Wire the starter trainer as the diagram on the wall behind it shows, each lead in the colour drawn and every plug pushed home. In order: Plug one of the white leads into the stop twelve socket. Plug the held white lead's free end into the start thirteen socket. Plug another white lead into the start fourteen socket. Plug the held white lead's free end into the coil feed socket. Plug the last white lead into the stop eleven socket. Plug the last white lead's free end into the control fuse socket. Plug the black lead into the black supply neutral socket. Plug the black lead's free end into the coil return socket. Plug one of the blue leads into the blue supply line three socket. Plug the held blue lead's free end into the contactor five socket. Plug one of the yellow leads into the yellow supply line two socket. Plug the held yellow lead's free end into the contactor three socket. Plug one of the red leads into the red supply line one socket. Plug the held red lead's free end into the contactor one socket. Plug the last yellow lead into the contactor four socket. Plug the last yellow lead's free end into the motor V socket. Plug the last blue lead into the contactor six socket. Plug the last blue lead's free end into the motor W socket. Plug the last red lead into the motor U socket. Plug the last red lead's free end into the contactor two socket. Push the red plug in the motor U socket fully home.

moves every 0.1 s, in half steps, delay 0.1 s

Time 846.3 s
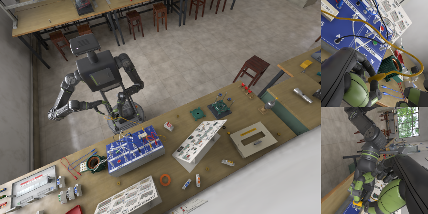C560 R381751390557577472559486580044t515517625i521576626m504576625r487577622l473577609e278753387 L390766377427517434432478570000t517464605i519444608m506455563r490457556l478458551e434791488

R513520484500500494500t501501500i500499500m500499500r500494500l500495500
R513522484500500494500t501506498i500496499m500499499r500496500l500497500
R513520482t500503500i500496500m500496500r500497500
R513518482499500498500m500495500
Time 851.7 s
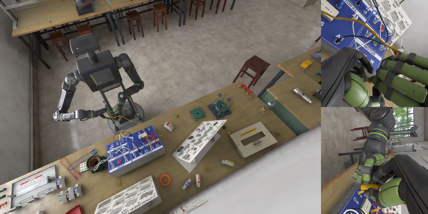C560 R389761380561574472558483580002t515539623i520559627m504552624r487550622l472551609e284760388 L391767378427517434432478570013t517473606i517433608m506456573r490460563l479461558e435791490

L541512534504502499500r500500502
L552504540509506495500
R501498502 L557498543515510488500e599460518
R500496472494494500500 L559496537523516481500
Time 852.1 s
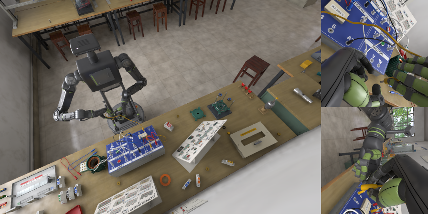C560 R389761380561574472558483580001t515539624i521558627m504552624r487550622l472551609e284760388 L400770385426523437433477571012t517472607i517434608m506457574r490460566l479461559e449786496

R498494432485486501500 L554498531529520476500
R498502409479480501500 L552498523531524469500
R501518406477480500500 L550502519528528466500
R504538415477480502500 L551504521519532465500
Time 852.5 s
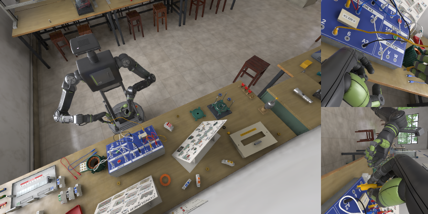C560 R389762365564572471549492587001t515539624i521558627m504552624r487550622l472551609e289757383 L412770392424548456439474575012t517472606i517434608m506457574r490460566l479461559e471771491

R508556426479482501500 L552504523509536467500
R511566438481484501500t503520492i499483494r500498500l500499500 L550504524496540474500
R511570449484486502500 L547506523485544484500
R510564460486490503500 L541506519478544493500
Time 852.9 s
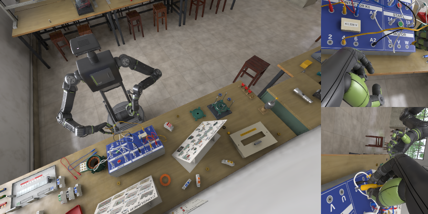C560 R392775350567568471536505593000t514540623i523559627m504552624r487549622l472551609e297759382 L423772397428566479457482589012t517472606i517434608m506457574r490460566l479461559e483756497

R508554471490494502500t504517493l500499500 L536506516474544499500
R505534485t505511496i497487495r500499500 L525504510479530501500
R500512494 L512500504490512502500
hold
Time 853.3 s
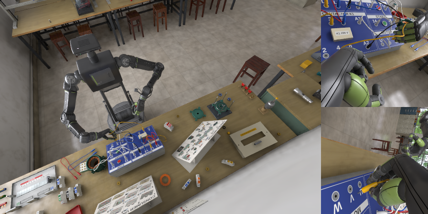C560 R394785345568567470532510594000t512542623i523558627m504551624r487548622l472550609e300761382 L429774400424564488482497598012t517472606i517434608m506457574r490460566l479461559e486750502

Rm500499500
hold
hold
L496498501
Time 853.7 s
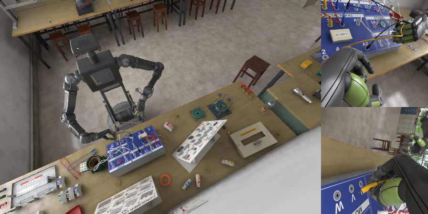C560 R393784344568567470532510594000t511542623i523558627m504551624r487547622l472550609e300760382 L429774400424564489482497598012t517472606i517434608m506457574r490460566l479461559e486750502

hold
R499498503t505507498i498489496 L496498501
Rt505506498
hold
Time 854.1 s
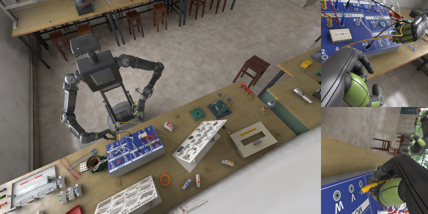C560 R393784345568567470532510594000t511541623i523558627m504550624r487547622l472550609e300761382 L429774400424564489483497598012t517472606i517434608m506457574r490460566l479461559e486750502

Ri498490497
Rt505510497i498489496
Rt504508498i498490497
R498498501502498499500t505511497i498488496
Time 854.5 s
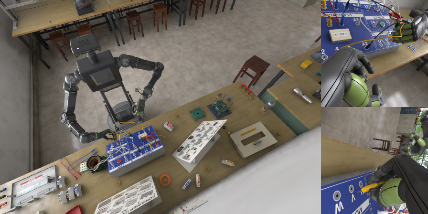C560 R393785345568567470532510594000t512540623i523558627m504550624r487547622l472550609e300761382 L429774400424564489483497598012t517472606i517434608m506457574r490460566l479461559e486750502

R497500497513496501500t505513496i498487496
R497502493526496501500i498486495m500499499l500499500
R497504493532496501500t505513495m500498499
R498502494530496501500
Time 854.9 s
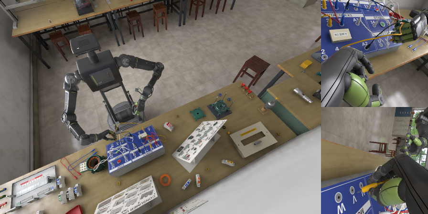C560 R393785344568571480530498595000t511541623i522558627m504550624r487547622l472549609e305759380 L429774400424564489482497598012t517472606i517434608m506457574r490460566l479461559e486750502

Rt505510497i498488496 L498498501
R498498501504498500500t505512496i498487495
Rt505513495i498486495
Rt505510497i498488496m501499500
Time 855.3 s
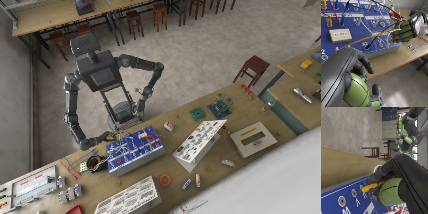C560 R393786344568573490528488595000t511541623i522557627m504550624r487547622l472549609e308758379 L429774400424564489483497598012t517472606i517434608m506457574r490460566l479461559e486750502

Rt505508497i498489496m501500500
Rt505508498
Rt505509497
Rt505511497i499488496
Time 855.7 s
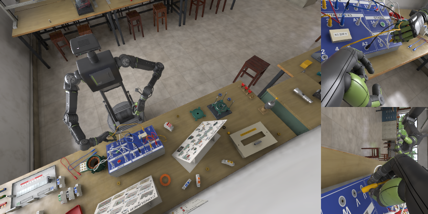C560 R393786344568573489528488595000t511540624i521557627m505549624r487547622l472549609e308758379 L429774400424564489483497598012t517472606i517434608m506457574r490460566l479461559e486750502

Rt505514496i499486496m500499500
Rt505514495i499486495
Rt505514495
Ri498486495m500498499
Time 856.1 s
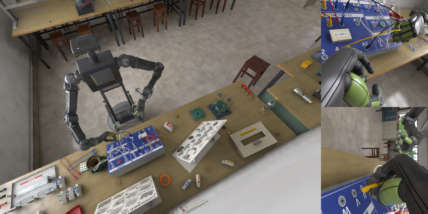C560 R393786344568573489528488595000t511541624i523557627m505550624r487547622l472549609e308758379 L429774400424564489483497598012t517472606i517434608m506457574r490460566l479461559e486750502

R498502501501502504500t506512496i498488495
R499508498500504506500t506514495i497486495
R499508498
R500506500
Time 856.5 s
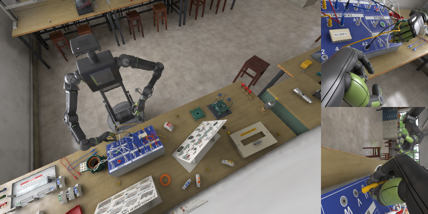C560 R393787343566575488530489595000t511541623i522557627m504550624r487547622l472549609e308758378 L429774400424564489483497598012t517472606i517434608m506457574r490460566l479461559e486750502

R500504500
Rt506515495
R500502500501500502500t506516494i498483494m500497499
R500502500t506518493i498482494
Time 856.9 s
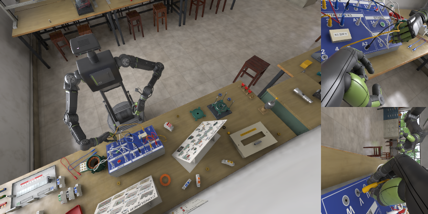C560 R393788343566575488530489595000t511542623i522558627m504550624r487547622l472549609e309758378 L429774400424564489483497598012t517472606i517434608m506457574r490460566l479461559e486750502

Rt506519492i498481493m500496498
hold
R497496503
R498490505
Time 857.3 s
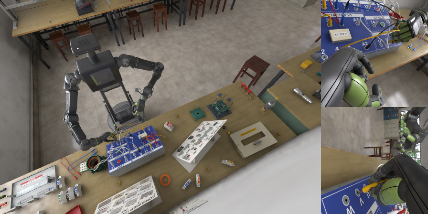C560 R393788343565575489530488595000t511543623i523558627m503550624r487547622l472549609e308758378 L429774400424564489483497598012t517472606i517434608m506457574r490460566l479461559e486750502

R498490505t506516494i497483494m501497499
Rt505512495i497485494
Rm501497499
hold
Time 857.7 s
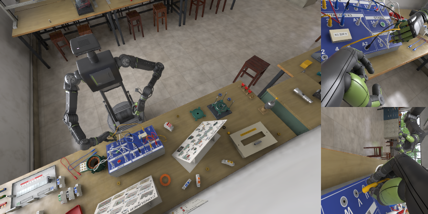C560 R393787344565575489530489595000t511542623i522558627m504549624r487547622l472549609e308758378 L429774400424564489483497598012t517472606i517434608m506457574r490460566l479461559e486750502

hold
R500498500505502507500
R502496499510504515500t505515495
R504498499509504514500
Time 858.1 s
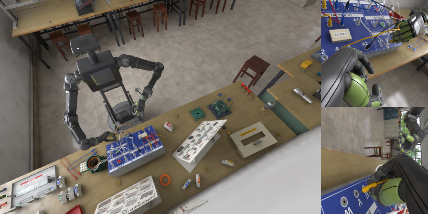C560 R393787343562578490531487594000t512541623i522558627m504548624r487547622l472549609e309757377 L429774400424564489483497598012t517472606i517434608m506457574r490460566l479461559e486750502

R501502497505502509500t505513496i499485495
R499504498
R499504498
hold
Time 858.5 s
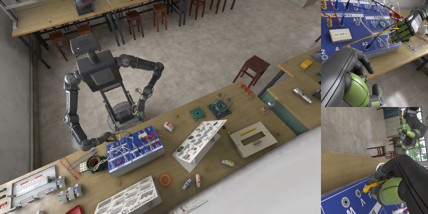C560 R393787343557581492533486593000t512542623i522558627m504549624r487547622l472549609e311756377 L429774400424564489483497598012t517472606i517434608m506457574r490460566l479461559e486750502

Rt504515494i498483494
Rt504517493i497482493m500497498
Rt504519492i497481493m500496498
hold
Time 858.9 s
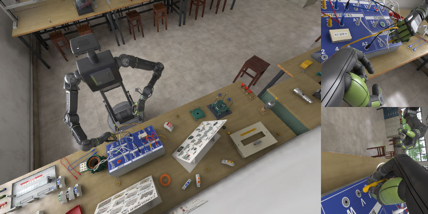C560 R393787343558581492533486593000t513543623i523558627m504549624r487547622l472549609e311756377 L429774400424564489483497598012t517472606i517434608m506457574r490460566l479461559e486750502

R497496503
R496490506
Rt504515494i496484494m501496498
Rt504509497i496488496m501498499
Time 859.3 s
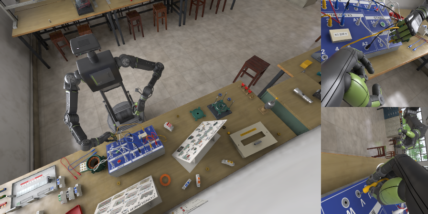C560 R393786343557581492533486593000t512543623i524556627m503550625r487547622l472549609e311756377 L429774400424564489483497598012t517472606i517434608m506457574r490460566l479461559e486750502

Rt504511496i497486495
Rt504512496m501497499
Rt504513495
R498498501504500499500
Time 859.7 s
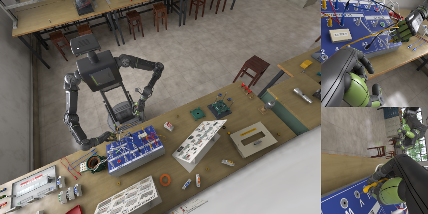C560 R393786343557581492533486593000t513543623i524557627m504550625r487547622l472549609e311756377 L429774400424564489483497598012t517472606i517434608m506457574r490460566l479461559e486750502

R497498497513500499500
R493498494518498502500
R495500493513498501500
R499502496507498502500
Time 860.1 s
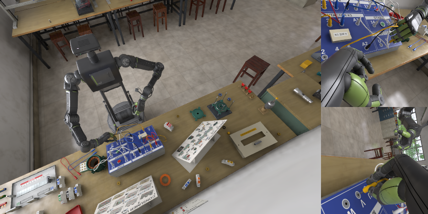C560 R392787343557582500533478592000t513543623i524557627m504550625r487547622l472549609e314754375 L429774400424564489482497598012t517472606i517434608m506457574r490460566l479461559e486750502

R499504498
R499504498
Ri496484494
Rt504515494i496483494m500496498
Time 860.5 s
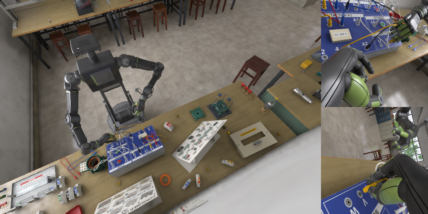C560 R392787342557582502532476592000t513543623i524557627m504550625r487547622l472549609e316754375 L429774400424564489483497598012t517472606i517434608m506457574r490460566l479461559e486750502

Rt504517493i496482494
Rt504519492i497481493m500495498
Ri497480493
hold
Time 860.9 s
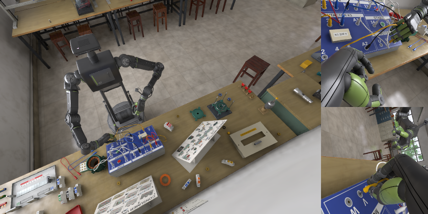C560 R392787342557582502532476592000t513543623i522558628m503549625r487547622l472549609e316754375 L429774400424564489483497598012t517472606i517434608m506457574r490460566l479461559e486750502

hold
hold
R500496504
R498490507
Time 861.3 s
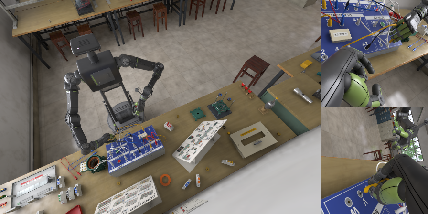C560 R392787342556582502532476592000t513543623i520559628m503549625r487547622l472549609e316754375 L429774400424564489483497598012t517472606i517434608m506457574r490460566l479461559e486750502

R498490505
hold
hold
hold
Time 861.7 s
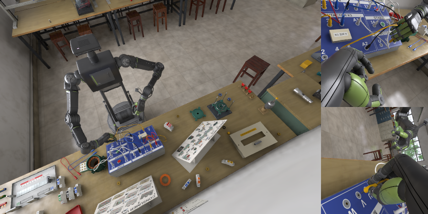C560 R392786343556583502532476592000t513543623i520559628m503548624r487547622l472549609e315754375 L429774400424564489483497598012t517472606i517434608m506457574r490460566l479461559e486750502

R496498500
R492500497
R490500497
R492500497
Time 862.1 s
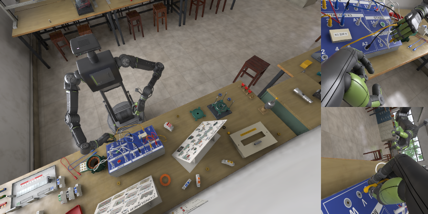C560 R391787342556583501532476592000t513543623i520559628m503548624r487547622l472549609e315754375 L429774400424564489483497598012t517472606i517434608m506457574r490460566l479461559e486750502

hold
R496498501
hold
hold
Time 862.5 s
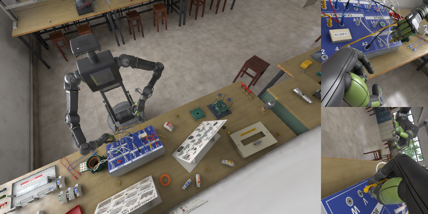C560 R391787342556583502532476592000t513543623i520559628m503548624r487547622l472549609e314754375 L429774400424564489483497598012t517472606i517434608m506457574r490460566l479461559e486750502

hold
R500500500
R502502499
R503504501
R503504501
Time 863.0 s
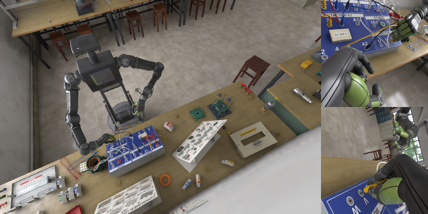C560 R391788341556583502532476592000t513543623i520559628m503548624r487547622l472549609e315754375 L429774400424564489483497598012t517472606i517434608m506457574r490460566l479461559e486750502

R500504500
hold
hold
hold
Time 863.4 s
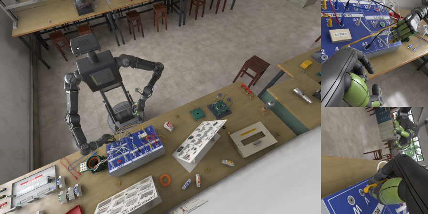C560 R391788341557582502532476592000t513543623i520559628m503548624r487547622l472549609e315754375 L429774400424564489483497598012t517472606i517434608m506457574r490460566l479461559e486750502

R504500505499502503500
R507500508496504506500
R506500511492504507500
R505500509494504507500
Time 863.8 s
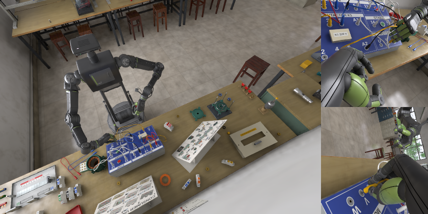C560 R392788342554584498535480592000t513543623i520559628m503548624r487547622l472549609e314754375 L429774400424564489483497598012t517472606i517434608m506457574r490460566l479461559e486750502

R506502504495504504500
R505506502497502503500
R503508501
R502508499
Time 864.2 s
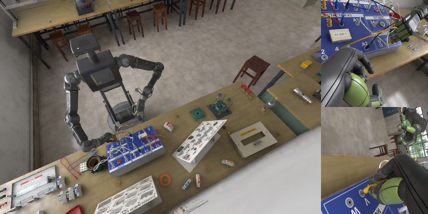C560 R393789342551586495537483591000t513543623i520559628m503548625r487547622l472549609e314755376 L429774400424564489483497598012t517472606i517434608m506457574r490460566l479461559e486750502

R502508499
hold
hold
R501506497
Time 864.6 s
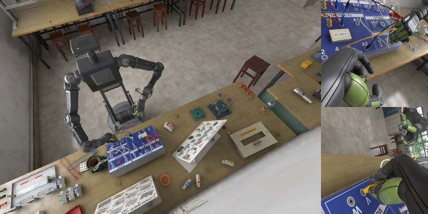C560 R393789342551586495537484591000t513543623i520559628m503548625r487547622l472549609e314755376 L429774400424564489483497598012t517472606i517434608m506457574r490460566l479461559e486750502

R502512495
R502516493
R503518492
R503520492
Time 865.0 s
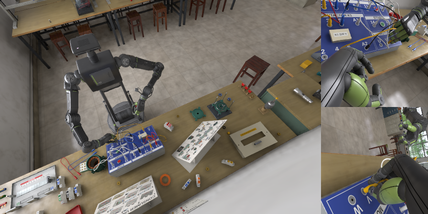C560 R393791341552585495537483591000t513544623i520559628m503549625r487547622l472549609e316754375 L429774401424564489483497598012t517472606i517434608m506457574r490460566l479461559e486750502

R503520492
R503518492
R503520492
R504520488
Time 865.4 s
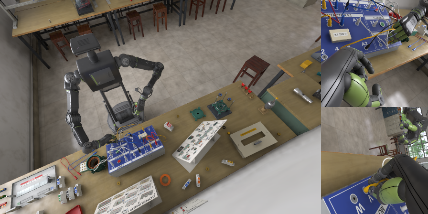C560 R393791341552585495536483592000t513544623i520560628m503549625r487547622l472549609e317754375 L429773401424564488483497598012t517472606i517434608m506457574r490460566l479461559e486750502

R505520485
R505524490
R503524497
R503514501e491504504
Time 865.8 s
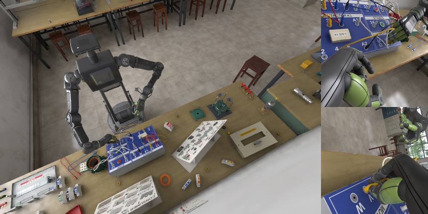C560 R393791341552585495536483592000t513545623i520561628m503550625r487547622l472549609e317754375 L429773401424564488483497598012t517472606i517434608m506457574r490460566l479461559e486750502

R502504506e487500501
R502502506
hold
hold
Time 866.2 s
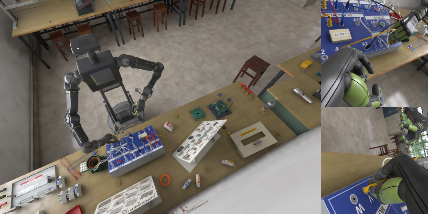C560 R393791341551586495537483591000t513544623i520560628m503549625r487547622l472549609e315754375 L429774400424564489483497598012t517472606i517434608m506457574r490460566l479461559e486750502

hold
R501500502
hold
Rt503510496i500485495m501501499r500505501l499505501
Rt502494500i501498497m500509500r500514501l499513501
R499500503t502483501i500508498m500513500r500517500l500519500
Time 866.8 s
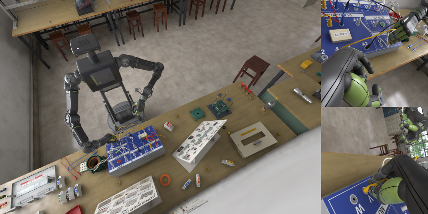C560 R393791341551586495537483591000t513544623i521560628m503550624r487550622l472551610e315754375 L429774400424564489483497598012t517472606i517434608m506457574r490460566l479461559e486750502

Rt501481502i499510499m499518502r501512499l501516500
Rt500485501i499508498m500518503r500508499
R497496503t500494500m501515501r500505500l501504500
Rt500499500i500500499m501505500
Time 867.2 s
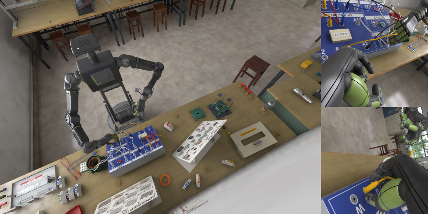C560 R393791341551586495537483591028t515526624i521569626m503568625r488566621l472569610e315754375 L429774400424564489483497598012t517472606i517434608m506457574r490460566l479461559e486750502

R496496501i500499500m501499500r500502500
R490498512
R479498523i500499500m500497500
R471494530
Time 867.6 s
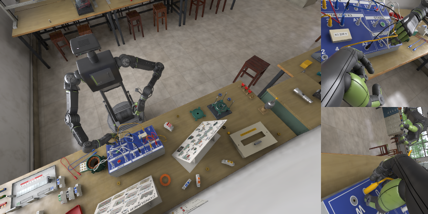C560 R392791343551586495537483591028t515525624i521569625m504569625r487568622l473570610e311756376 L429774400424564489483497598012t517472606i517434608m506457574r490460566l479461559e486750502

R468492534
R469484537
R473474540
R473464542
